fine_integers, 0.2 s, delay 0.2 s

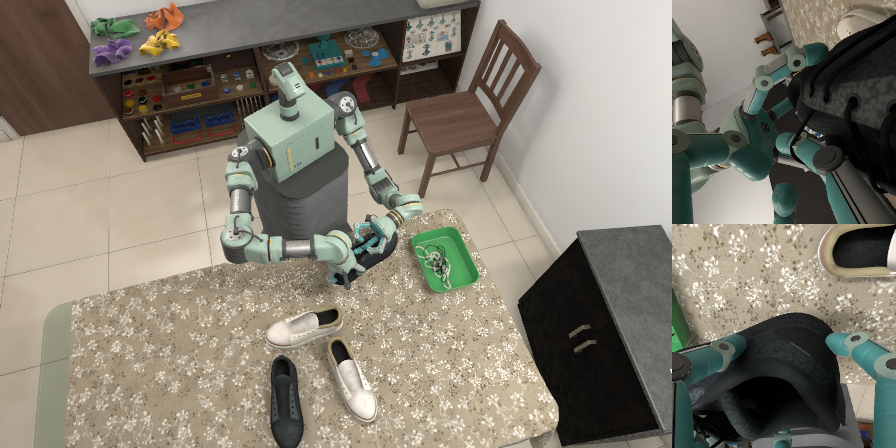R 517 -162 244, -5 20 -98, -83 -55 -7, 88, tips 0 -46 146, 42 25 147, -53 29 146. L 516 -106 313, 0 -99 -15, -6 15 -99, 10, tips 0 0 147, 16 -10 109, -17 -9 108. Base. Camera 994 -568 1564, -41 32 -85, 64 77 -1
51718,-16151,24394,-26327,14047,2022,8766,0,-4583,14618,4234,2482,14659,-5314,2910,14630,51573,-10616,31282,705,-23509,20261,958,0,46,14658,1628,-985,10870,-1657,-907,10845,0,0,0

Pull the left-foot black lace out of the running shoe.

51715,-16166,24444,-26276,14029,2074,7296,-100,-2203,14027,1561,1237,14116,-1704,514,13832,52725,-10744,33564,1717,-21794,21148,989,0,-59,14641,1627,-984,10898,-1668,-907,10836,1,-7,1
